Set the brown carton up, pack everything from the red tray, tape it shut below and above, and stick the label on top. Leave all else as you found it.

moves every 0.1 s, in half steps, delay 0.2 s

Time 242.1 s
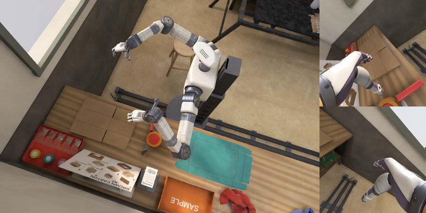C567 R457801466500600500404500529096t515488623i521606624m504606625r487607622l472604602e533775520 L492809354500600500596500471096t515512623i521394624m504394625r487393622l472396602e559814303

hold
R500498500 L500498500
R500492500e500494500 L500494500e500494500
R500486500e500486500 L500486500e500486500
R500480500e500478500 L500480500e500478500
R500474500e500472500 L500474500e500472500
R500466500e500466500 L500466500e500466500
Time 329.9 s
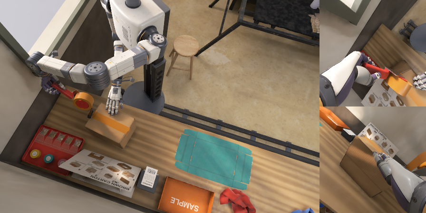C567 R454822381496594465491465407031t555604575i527644595m504655599r482646596l460623585e451791503 L382758377556571457568431475011t528468623i517439625m503447622r488450620l473444609e445693367

Ri500494507m498493508 L503536500494500490500t485468485i505527489e487546516
Rm498493509 L518532490491500484500t483469485i505528488m501505497e489544512
Rm498495507 L518518490491502481500t481470485e490532516
Ri500494507m499493508e495502494 L512506492491502481500t480469484m500505497e487524522
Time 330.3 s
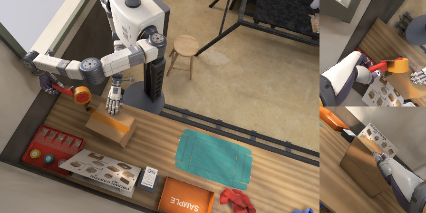C567 R454822381496594465491465407030t555604575i527643596m504654600r482645597l460623585e451790503 L382764378563562454561423479006t532463622i515437626m505447622r488450620l473444609e442703372

Ri500495506r501495506 L506502498495500485500
Rm499494507 L502500499i504530487
Rm499493508
Rm498492508r500496505
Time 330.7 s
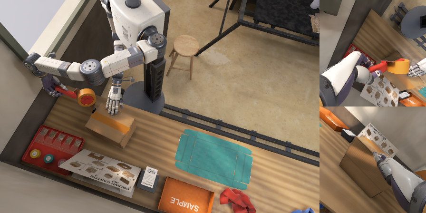C567 R454821381496593465491464407030t555604575i527644597m504654601r482645597l460623585e451790503 L384766377569554451552417482008t530464623i516436626m504446622r488450620l473444609e440707374

Rm498494507r500496504 Lt482466482m501507497
Rm498494507r500495505
Rm499492508 L500500497499500496500
Rm499491509 Li501529487
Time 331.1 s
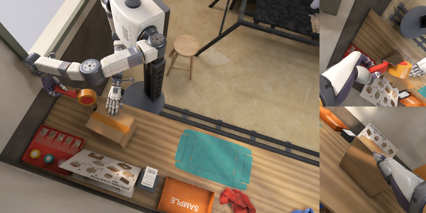C567 R454821381496593465491464407030t555604575i527644597m504655601r482645598l460623585e451790503 L384766377569554451553417482013t526467624i519437626m505443623r488450620l473444609e440707374

Rm499491509
Rm499492507
Rr501496503 Lt488462480i500528488m500509497
Rr501496502
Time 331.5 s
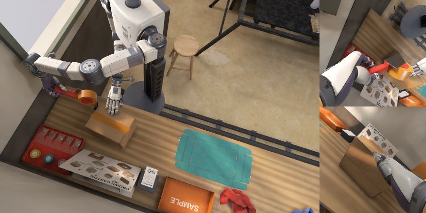C567 R454821381496593464491464407029t555604575i527643598m504653602r482644599l460623585e451790503 L385766377569553451552417483014t522469624i519437626m505442624r488449620l473444609e440707375

Ri500496504m499492508r500497501 L506500495
Rm499491509r500498501 L515500493i498525489m500510496
Rr500497501e493500492 L522498489e515508474
Ri499495505m498491509r500499500 L525500486e515506471
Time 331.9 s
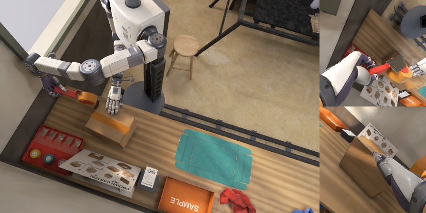C567 R454821381496593464491464407029t555604575i527643597m505653601r483644597l460623585e451790503 L385766377568554451553417483017t517471624i523438626m505440625r488449620l473444609e441707372

Re499500493 L518500487t493461480i504528487m501512495r501500500e511502482
Rr500498503 L509500492
Rr500501499 L503500497
Rm499491510r500498504 Li500526489r500503499
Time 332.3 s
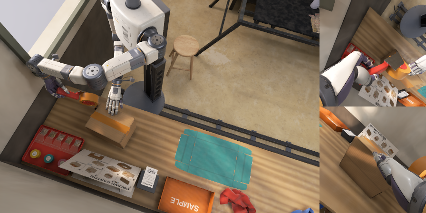C567 R454821381496593465491465407030t555604575i527644596m504654601r482644596l460623585e451790503 L389765375568555451553417482017t517470624i518437626m505439625r488448621l473444609e444707368

Rr500500501
L506500495
Rr500497503 Li495523491m499513495r500499500
Rr500496505 L508500493
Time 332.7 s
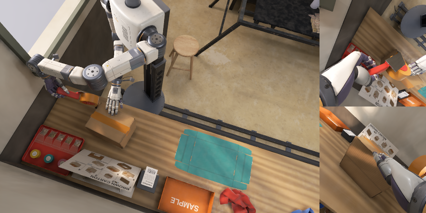C567 R454822381496593465491464407030t555604575i527644596m504654600r482646596l460623585e451790503 L389766375568555451554418482018t515470624i526437626m506438626r488450620l473444609e444707367

Ri499494506m499490511r500496505 L510500494
Rr500496505 Lt496462481i494525490m500515494r501502499
Ri499494507
Ri499494507
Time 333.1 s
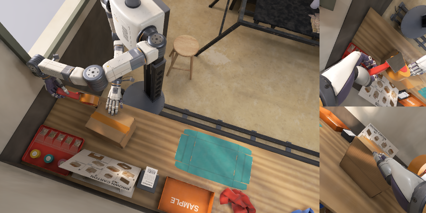C567 R454821381496593464491464407030t555604575i527643596m504654601r483645597l460623585e451790503 L389765375568556452555418482018t514470624i526436626m505437626r488448620l473444609e445707367

Li495526489r500503498
hold
Ri499495506m499491509 L500500497
L492498499
Ri499495505r500497503 L481490506499506493500
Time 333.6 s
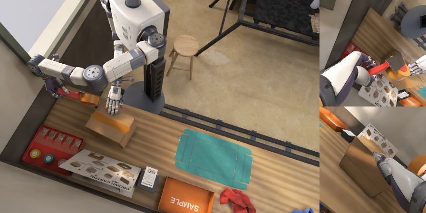C567 R454821381496593464491464407030t555604575i527643597m504654602r482645598l460623585e451790503 L389765375568555452554418482018t514470624i524436626m505437626r488449620l473444609e445707367

Ri499493507m499490510 L475478514499514498500
L477464520498522507500t498462482i496527489r501504498
Ri499495505 L489456520496530514500
L497452518499534517500t502463482i497525489
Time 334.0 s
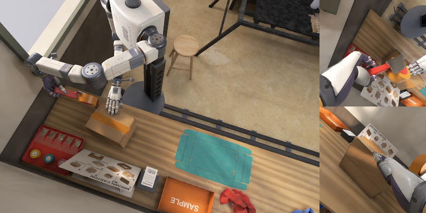C567 R454821381496593464491464407029t555604575i526643597m504654602r482644598l460623585e451790503 L385762377564556447554419479017t511469623i524438626m505437626r487449620l473444609e443705370

L502452514499534517500
Ri500495505 L514456498499526511500t503462483i501526489e533466461
Re498500491 L533464474500514506500e543470452
L547480460499506498500t504462482i501526488r501503499e549482450
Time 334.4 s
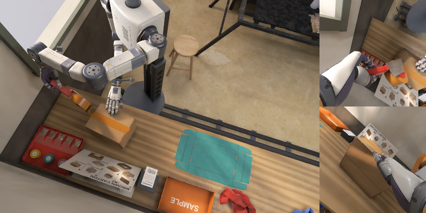C567 R454821381496593464491464407029t555604575i526643597m504654602r482644598l460623585e451790503 L384753380541563434559426466017t510469623i519438626m505437626r488449619l473444609e449698362

L554500459498502494500e546494455
Rr500497504 L548508467496500493500
L537512479t505462482i499525489
Rm500489510 L521508490498498494500
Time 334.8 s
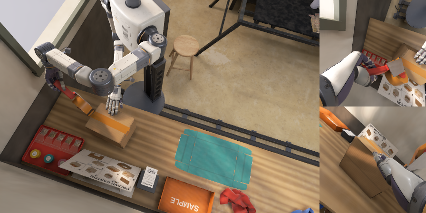C567 R454821381496593464491464407030t555604575i527643597m504654601r482645597l460623585e451790503 L394750372537563432558427464017t511470624i521438626m505437626r488449620l473444609e458696353

L508504493
Ri500496505r501498503 Lt504462482i503527488r500501499
Rm499489511 L499500498
Rm499488512r500497503
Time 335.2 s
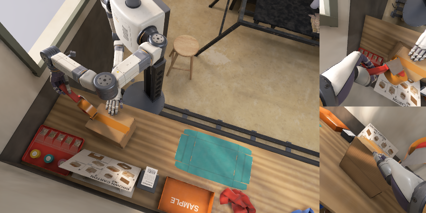C567 R454821381496593464491464407029t555604575i527643597m504653601r482645598l460623585e451790503 L398751370539562431556425465017t513470624i516438625m505438626r488451619l473444609e460696351

Rr500494506
Rm499488512
Rm499489511r500497502 L497500500
Rr500498502 Lt505461482r501502499
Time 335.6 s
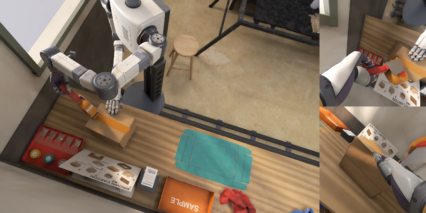C567 R454821381496593464491464407029t555604575i527643597m504653602r482645598l460623585e451790503 L398751370539562431556425465017t513470624i519438626m505438626r488450619l473444609e460696351

hold
Ri500496504 L499498498
hold
Ri500496503 L500498497497500500500
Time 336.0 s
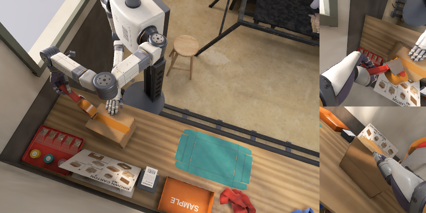C567 R454821381496593464491464407030t555604575i527643597m504654601r482645597l460623585e451790503 L398751371539562431556425465017t514470624i519438626m505438626r488451619l473444609e460696351

Rm500489512 L510498494497498500500
L519498489499494498500
Ri499495505 L522500486499490498500
Rm499490510 L518506487500490500500
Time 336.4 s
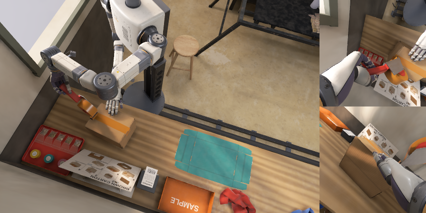C567 R454821381496593465491464407030t555604575i527643596m505654601r482645597l460623585e451790503 L399751370539561431557426466017t514470624i519438626m505438626r489451619l473444609e461696350

Rm499489511 L505516496504494505500
L488524505506498513500t504461482r500501500
L480524507512500526500
L480522507519500534500
